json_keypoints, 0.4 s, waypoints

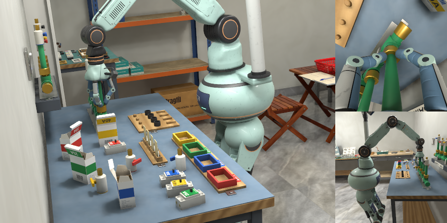R 549 131 115, 1 -1 -100, 99 11 1, 23, tips 0 -18 145, 20 6 146, -16 12 146. Base. Camera 714 1767 574, -24 -92 -30, -96 27 -8
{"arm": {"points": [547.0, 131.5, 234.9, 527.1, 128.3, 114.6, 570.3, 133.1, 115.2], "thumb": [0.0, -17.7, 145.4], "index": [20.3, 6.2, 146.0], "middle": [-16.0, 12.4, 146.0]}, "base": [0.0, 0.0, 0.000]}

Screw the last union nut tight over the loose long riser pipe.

{"arm": {"points": [547.3, 131.8, 234.9, 534.8, 135.1, 114.7, 562.6, 126.3, 115.1], "thumb": [0.0, -10.0, 141.8], "index": [5.3, 2.7, 140.0], "middle": [-4.5, 2.4, 139.3]}, "base": [0.2, -0.4, 0.000]}
